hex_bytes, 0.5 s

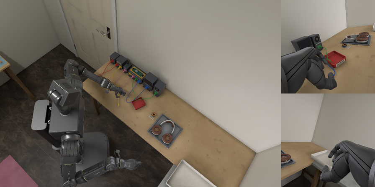R 78 1496 251, 60 75 30, 80 -50 -34, 14, tips 14 20 91, 14 58 92, 5 37 62, -8 34 55, -18 33 50. L -62 1600 814, 30 84 -45, -94 20 -26, 16, tips 14 -19 90, 14 -58 91, 5 -37 62, -8 -34 56, -18 -33 50. Base. Camera 1700, 6 88 47, 100 -7 0

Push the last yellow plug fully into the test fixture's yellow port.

802804808800800800D1980080080080080080080080080080080080080080080065994899759283689AD0580480580A7FB7D58077FD8028008008017FF80B8007FB800800800
